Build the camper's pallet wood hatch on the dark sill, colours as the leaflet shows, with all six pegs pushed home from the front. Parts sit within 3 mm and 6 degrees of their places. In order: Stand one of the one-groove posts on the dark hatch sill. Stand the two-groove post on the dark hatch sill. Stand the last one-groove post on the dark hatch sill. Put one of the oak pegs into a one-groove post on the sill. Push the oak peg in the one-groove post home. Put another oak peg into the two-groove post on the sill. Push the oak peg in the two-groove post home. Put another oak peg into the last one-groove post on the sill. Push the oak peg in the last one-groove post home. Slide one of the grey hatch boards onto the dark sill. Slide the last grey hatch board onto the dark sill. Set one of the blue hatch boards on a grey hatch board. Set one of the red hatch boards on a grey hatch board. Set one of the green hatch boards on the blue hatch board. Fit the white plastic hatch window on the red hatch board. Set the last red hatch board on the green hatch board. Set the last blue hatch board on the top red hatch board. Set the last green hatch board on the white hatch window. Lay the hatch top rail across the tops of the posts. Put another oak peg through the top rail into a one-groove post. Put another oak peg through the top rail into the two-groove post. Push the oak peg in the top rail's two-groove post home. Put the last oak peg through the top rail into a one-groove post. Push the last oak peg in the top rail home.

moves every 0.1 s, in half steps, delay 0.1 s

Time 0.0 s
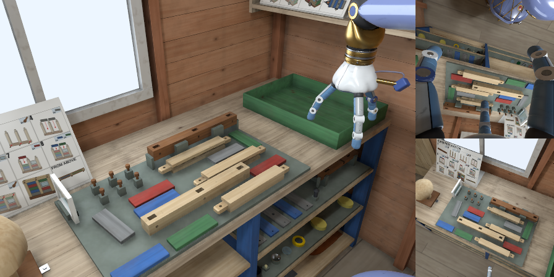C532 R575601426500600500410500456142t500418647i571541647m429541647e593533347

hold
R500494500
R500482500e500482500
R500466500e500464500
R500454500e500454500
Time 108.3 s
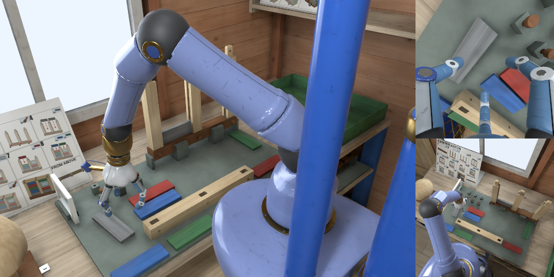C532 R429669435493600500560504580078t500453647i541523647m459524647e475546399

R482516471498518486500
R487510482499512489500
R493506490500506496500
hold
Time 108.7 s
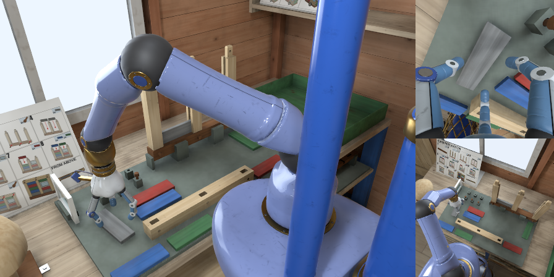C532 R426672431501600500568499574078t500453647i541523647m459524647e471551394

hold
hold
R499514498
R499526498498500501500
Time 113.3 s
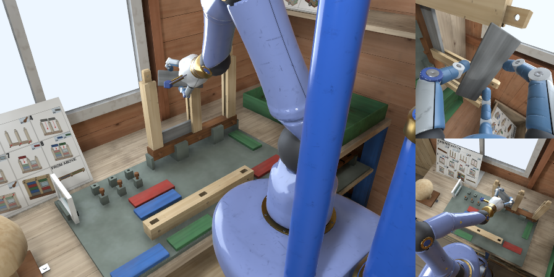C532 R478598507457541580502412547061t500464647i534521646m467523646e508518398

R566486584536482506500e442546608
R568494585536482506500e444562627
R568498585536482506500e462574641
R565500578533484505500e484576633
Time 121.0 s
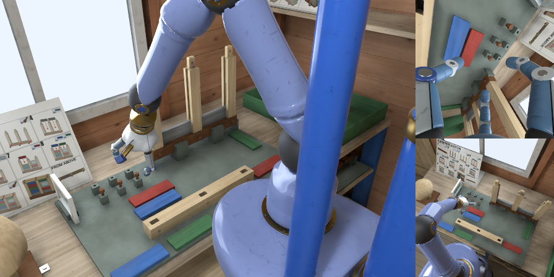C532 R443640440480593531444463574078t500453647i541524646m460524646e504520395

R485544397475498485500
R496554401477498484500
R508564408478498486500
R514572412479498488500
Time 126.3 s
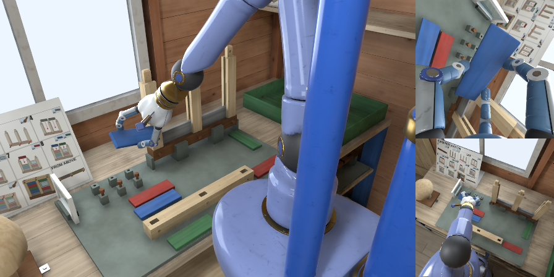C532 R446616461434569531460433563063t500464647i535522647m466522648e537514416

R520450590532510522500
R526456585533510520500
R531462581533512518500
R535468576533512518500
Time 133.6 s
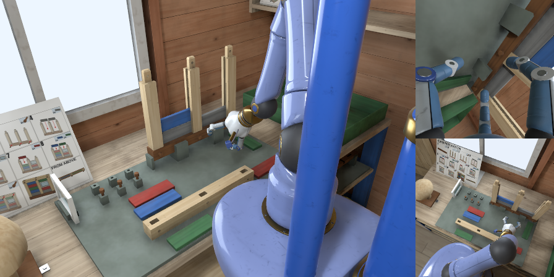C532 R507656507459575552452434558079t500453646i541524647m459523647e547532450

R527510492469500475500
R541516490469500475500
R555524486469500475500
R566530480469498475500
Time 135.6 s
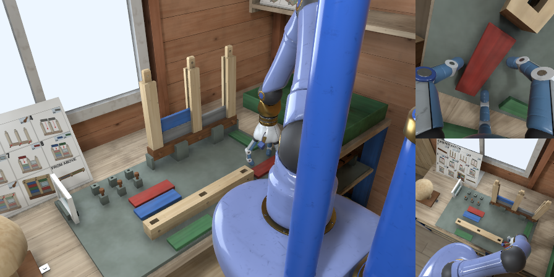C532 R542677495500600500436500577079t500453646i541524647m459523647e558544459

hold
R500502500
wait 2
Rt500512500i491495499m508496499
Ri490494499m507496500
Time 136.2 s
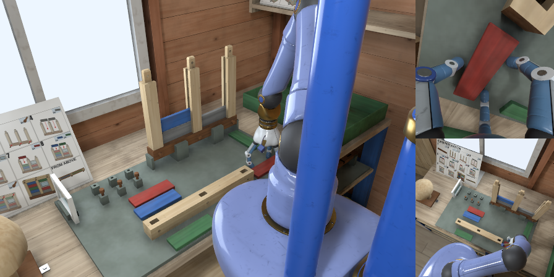C532 R542679496500600500436500577078t500453646i541524647m459523647e558545460

Rt500511500
Rt500509500m503498500
Rt500513499i497496501m504496500
Rt500514498i498495501m506495500
Rt500516496i498493501m506492499
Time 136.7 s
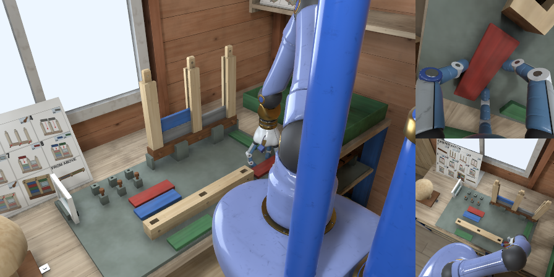C532 R542678495500600500436501577063t500463648i534522647m465523647e558545460

Rt500518495i499491500m507489498
Ri499490499m505487498
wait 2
R498488501
R496470502502500499500
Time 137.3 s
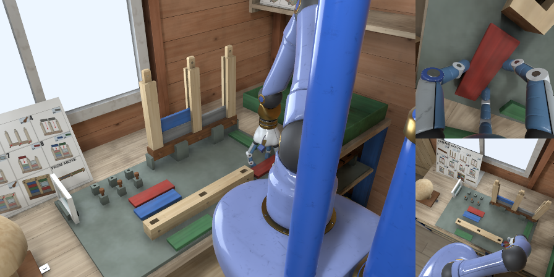C532 R542678496500600500436500577062t500464648i534521648m466522647e558544459

R492450510509500505500
R482438519518502509500
R472434531524502513500
R464432537529502515500
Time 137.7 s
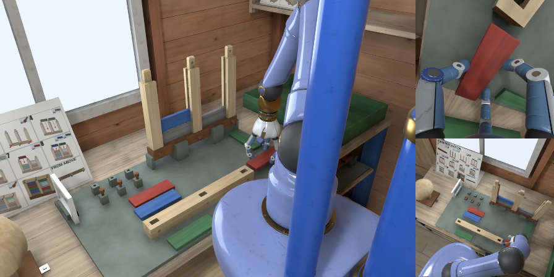C532 R538666500495599511437488577062t500464648i534521648m466522647e558536451

R464432541533502518500
R464432541533500520500
R464434541533500520500
R464434541533502520500
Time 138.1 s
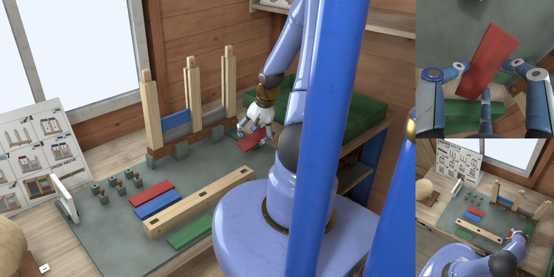C532 R530652509483592534441462571062t500464648i534521648m466522647e559528443

R465438538532502521500
R466440536532500521500
R471446533532500521500
R474452530532500522500
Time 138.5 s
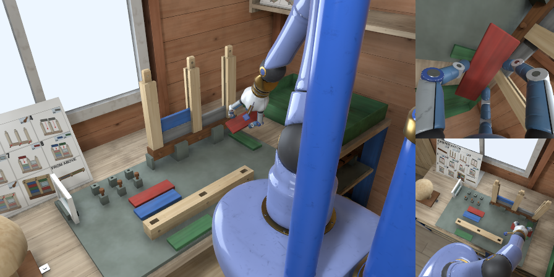C532 R523639518471579554448439561062t500464648i534521648m466522647e560525437

R482464524530500526500
R488472517528498527500e536514506
R491472513526496528500e541518507
R485462516527494529500
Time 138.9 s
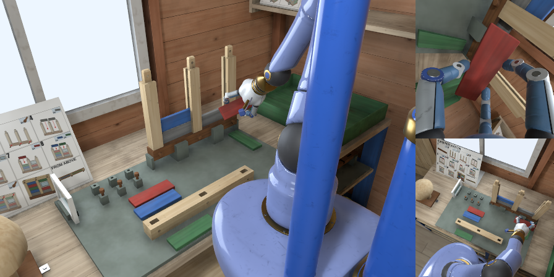C532 R519632522459562567459422548062t500464648i534521648m466522647e566527438

R481450520527494529500
R474438525526494528500
R470430530526494528500
R467426533528494527500
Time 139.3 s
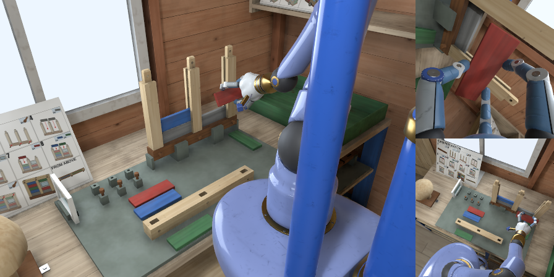C532 R514620527446540574474408531062t500464648i534521648m466522647e573530438

R465422534528496527500
R462422533528496527500
R468430530526496523500
R472440526523496520500
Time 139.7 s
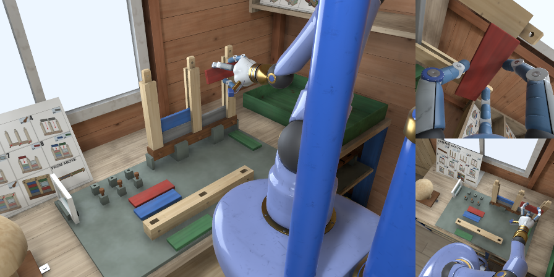C532 R507603534439514578492401511062t500464648i534521648m466522647e575533441

R478454519516496515500
R485470511511498510500
R494486507
R499496503
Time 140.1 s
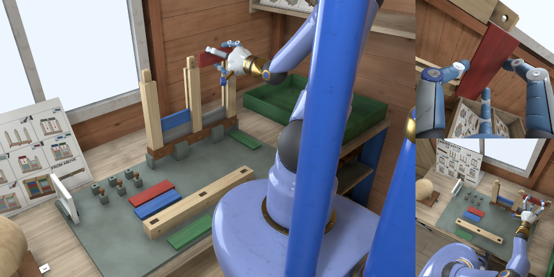C532 R503594537437500577501400501062t500464648i534521648m466522647e575535444

R500500500501500502500
hold
hold
R494502505499498498500
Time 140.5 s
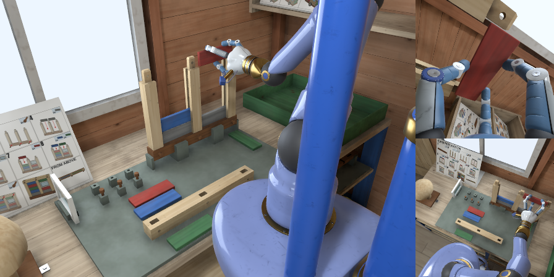C532 R503594538437499578502400500062t500464648i534521648m466522647e575536444

R489504510497498499500
R486504513
R484502514
R487502515
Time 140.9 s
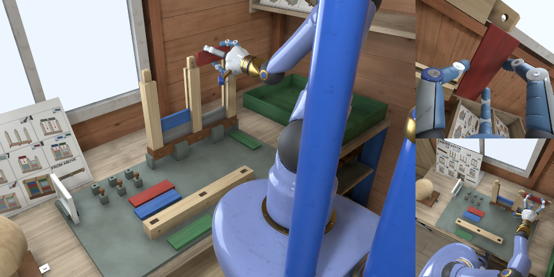C532 R500595540436500577501400502062t500464648i534521648m466522647e574537446

R489502514
hold
hold
R500504500
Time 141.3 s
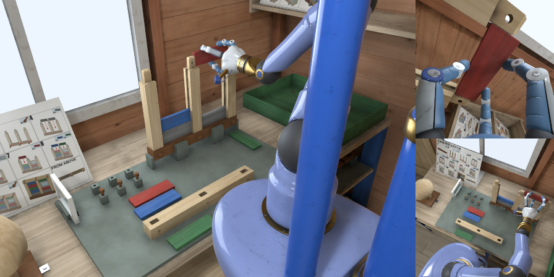C532 R498595542436500577501400502062t500464648i534521648m466522647e573538448

R500510500
R500512500
R500510500
R500506500
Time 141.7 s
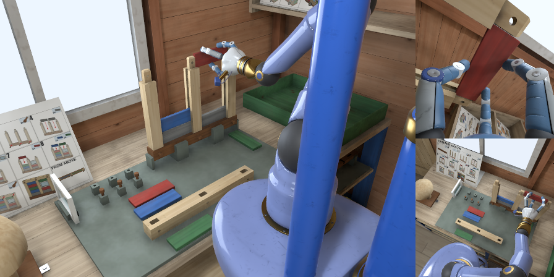C532 R498598542436500577501400502062t500464648i534521648m466522647e574539449

hold
hold
hold
R500514500
R500530500e509522515
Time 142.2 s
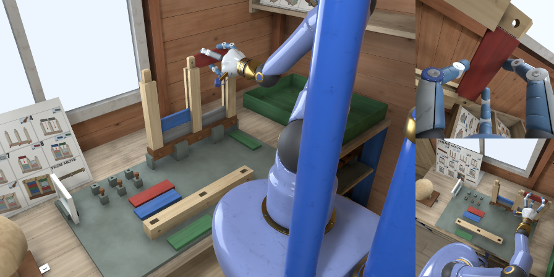C532 R498599542436500577501400502062t500464648i534521648m466522647e574540450

R500550500499500498500e512536525
R500566500
R499576498
R500582500
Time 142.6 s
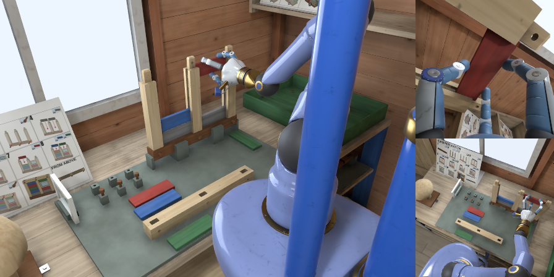C532 R498612542436501577500400502062t500464648i534521648m466522647e576550456

R500584500
R500584500
R499580498
R502570499
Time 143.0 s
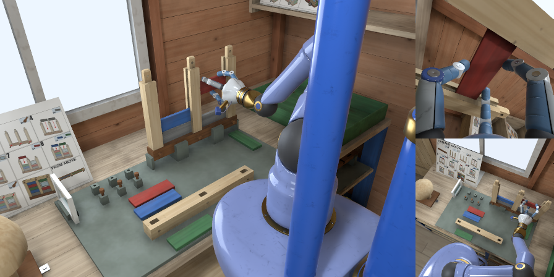C532 R498627542436501577501400502062t500464648i534521648m466522647e576563464

R500554500
R500536500
R499516498
hold
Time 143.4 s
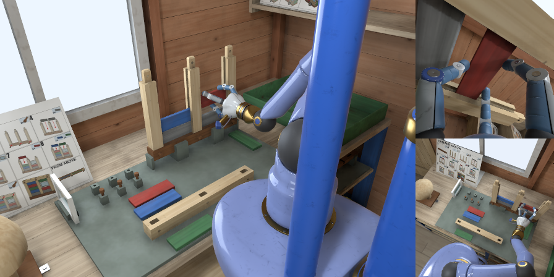C532 R498638542436501577500400502062t500464648i534521648m466522647e576570467

R500500500
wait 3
R502500499t500501500i499496500m500499500
Rt500499500i499500500m501500500
R502500499i501501500m499500500
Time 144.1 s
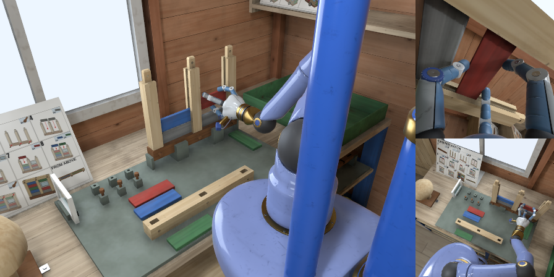C532 R498638542436501577500400502064t500461648i534521648m466523647e576570467

R501500497t500500499i502501500m498501500
R504502494t500499500i503501500m497501500
R507506492t500498500i504501500m497501500e512506497
R510510489t500490499i507503499m492503499
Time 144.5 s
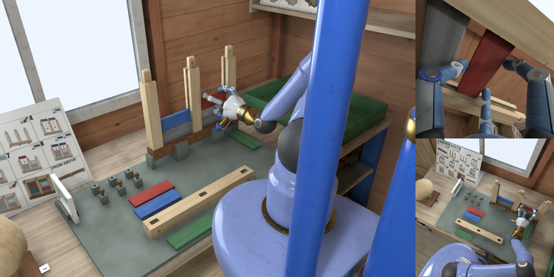C532 R499639540436501577500400502069t500459648i537523648m463524647e577571467

R510510484i506502499m494502499
R508508470497498497500i503501499m496500499
R500506453490496493500t500499500m500498500
R481504436483492488500
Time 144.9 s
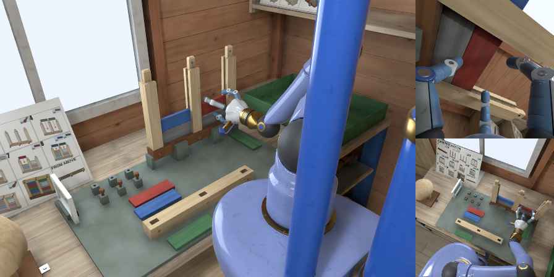C532 R501641534435505576498400505081t500451647i541524647m458525646e579569465

R461506425476488482500t500502500i500499500
R448508421470486479500
R444508418468484479500
R443510416468484479500
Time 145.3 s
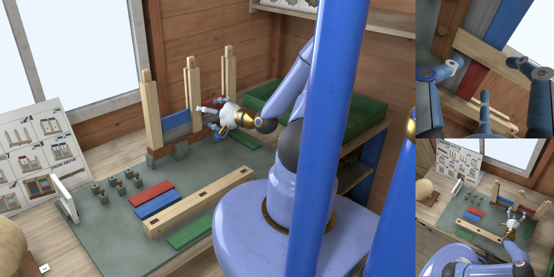C532 R491643518431528567484404523079t500453647i541523647m459524647e572555462

R443510416468484478500
R443508416468486478500
R445508415468486478500
R449508413468486478500
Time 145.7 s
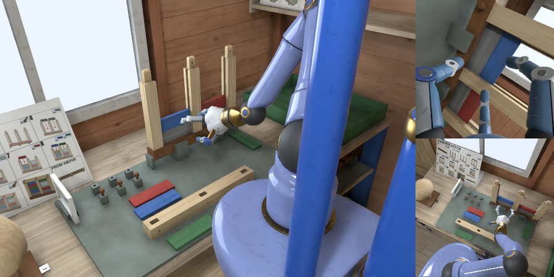C532 R480646500431552551467415542078t500453647i541523647m459523647e560541456

R452508412469486477500
R456506410469488475500
R460506408470490474500
R466504408470492474500
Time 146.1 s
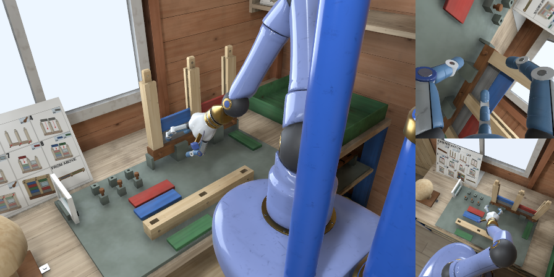C532 R471648480439572532450433555078t500453647i541523647m459523647e547531448

R474502406471494471500
R484500404472498469500
R492500402476500467500
R501502402478502466500
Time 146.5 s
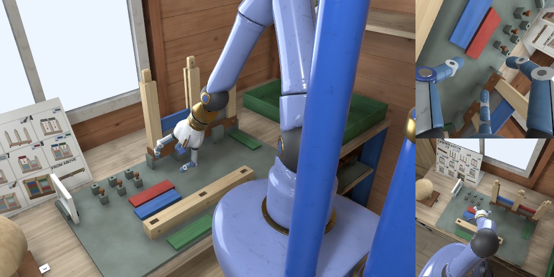C532 R467649460455588515437457564078t500453647i541523647m459523647e533522435

R510506403480504465500
R517516404481506463500
R522532406483508464500
R528554414487510467500
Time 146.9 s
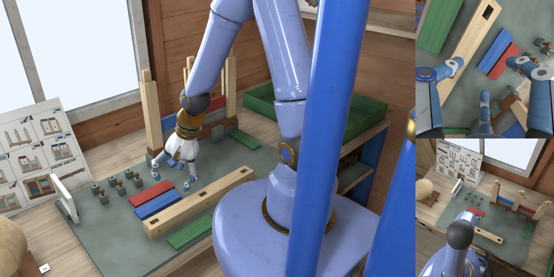C532 R472654436482598503433485572078t500453647i541523647m459523647e518519420

R534570425491510471500
R532574441495510476500
R530568455498508481500
R522552468500506485500
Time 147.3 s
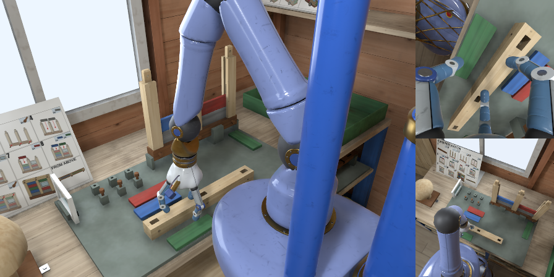C532 R478667426496600500436498577078t500453647i541523647m459523647e500526417

R515534480
R507516490500502496500
hold
R500500500
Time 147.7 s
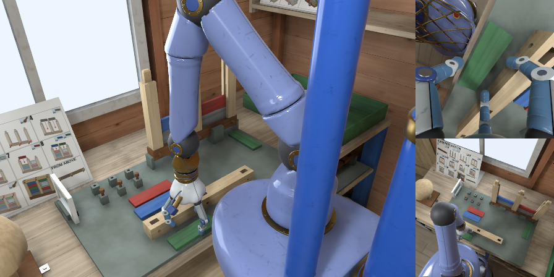C532 R481672423501600500437501578078t500453647i541523647m459523647e495529415

R500500500
R500502500
R499514498
R498526496499498503500
R498532496
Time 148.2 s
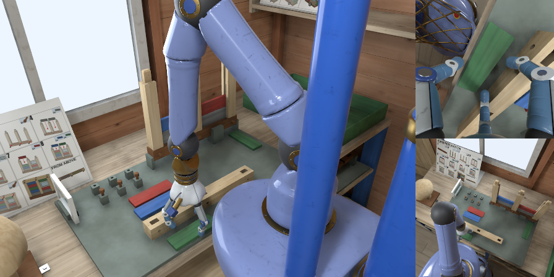C532 R480675422501600500437500578078t500453647i541523647m459523647e492532416

R501528497
R500516500
hold
hold
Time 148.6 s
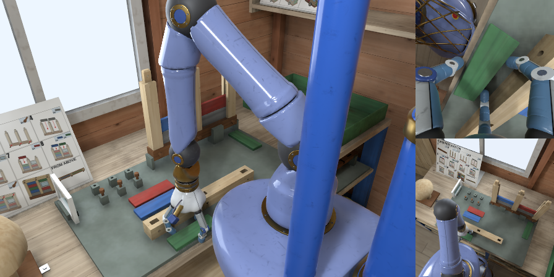C532 R480679422500600500437500577078t500453647i541523647m459523647e489535418

hold
Rt500513500i493496500m507496500
Rm510495499
Ri494497500m510495499
Rt500508499i496498500m510495498
Rt500512497i495496499m508493498
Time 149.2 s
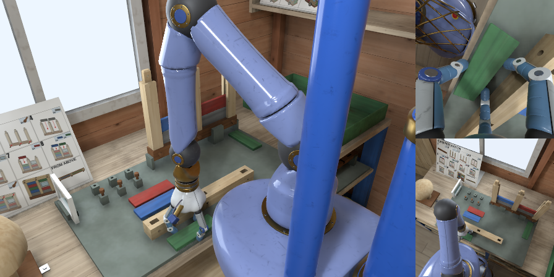C532 R480679422500600500437500577064t500461647i536522647m467521646e489535418

Rt500516497i494494499m506492499
Rt500517495i494492498m502491499
Rt500518494i494489498m498491500
Rt500518494i495487498m496492501
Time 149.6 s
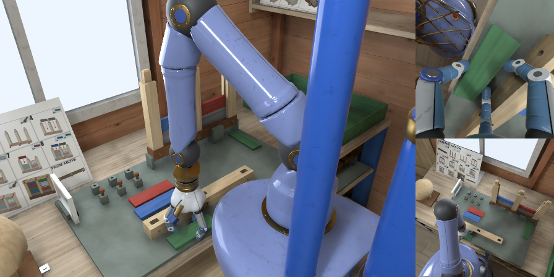C532 R480679422500600500437500577060t500463647i533523647m470521646e489535418

hold
hold
R500486500
R498468501
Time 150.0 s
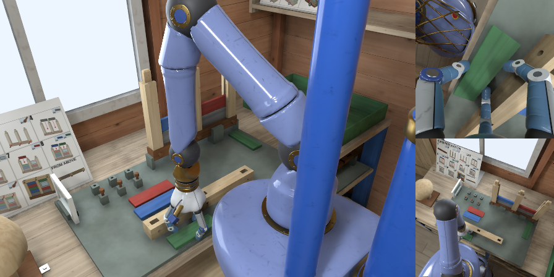C532 R480678422500600500437500577061t500464647i533523647m468522647e490534418

R490442502497498503500
R480424505493498510500
R470410507489498514500
R463402511488498517500
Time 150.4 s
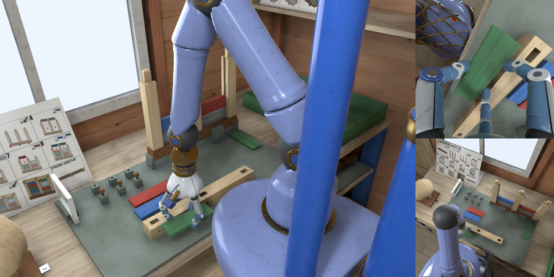C532 R476663423494600496436499577061t500464647i533523647m467522648e505523417

R457400518491498519500
R453404526495498522500
R449416541504498527500
R447428558512500530500
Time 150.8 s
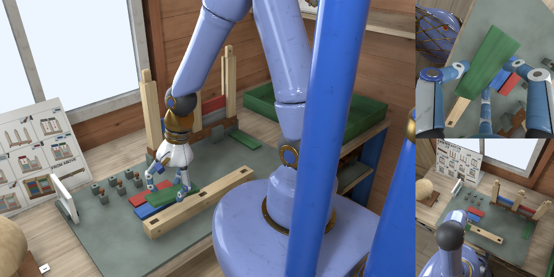C532 R465641430476597495436488576061t500464647i533523647m467522648e523516414

R452446567521502530500
R456460571525502530500
R460472571527504529500
R465478571528504527500
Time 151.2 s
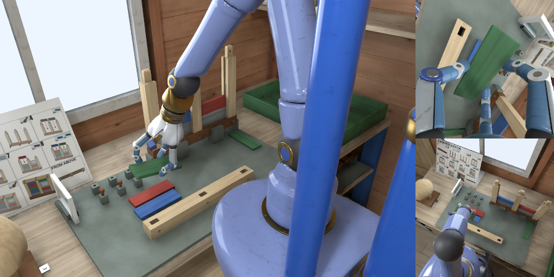C532 R456634443458590509441465573061t500464647i533523647m467522648e529514413

R468480570530506526500
R476478571531506525500
R484474571533506524500
R491472570533506524500
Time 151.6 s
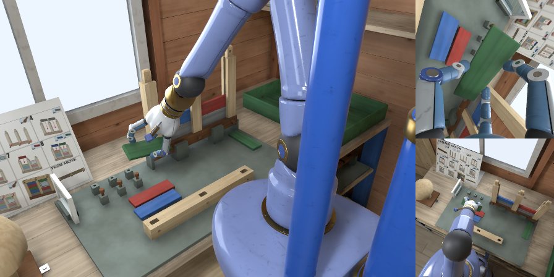C532 R451628461443576532453438563061t500464647i533523647m467522648e531516420

R497468570533506524500
R504464571532506522500
R512462569532508522500
R517460569534508522500
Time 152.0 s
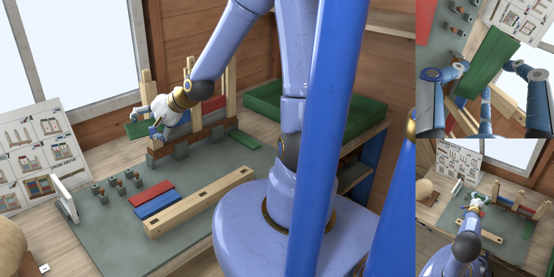C532 R452620476435557551467419548061t500464647i533523647m467522648e535517425

R524456570534508522500
R531452572533510520500
R537450571535510519500
R539450570535510519500
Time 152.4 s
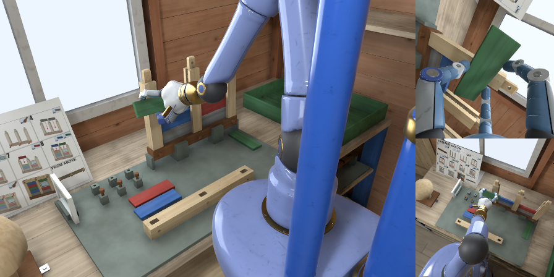C532 R457610490433536564480407531061t500464647i533523647m467522648e538519430

R540450572534510517500
R539450570534510517500
R538454564532510516500
R532462554526508514500
